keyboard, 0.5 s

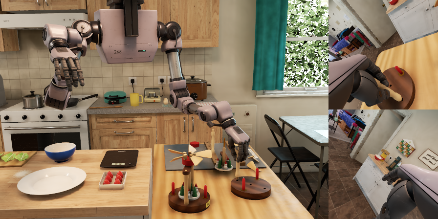R -295 134 1006, 13 97 -22, 50 -26 -83, 96, tips 15 -12 123, 26 105 124, 5 106 125, -16 106 122, -40 102 103. L 302 496 1262, 4 100 -2, -57 3 82, 5, tips 14 -38 124, 21 -57 125, 5 -59 125, -12 -43 56, -28 -40 51. Base. Camera 1485, 0 21 98, 100 2 0

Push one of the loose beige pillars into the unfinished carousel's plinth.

L> f5 x5
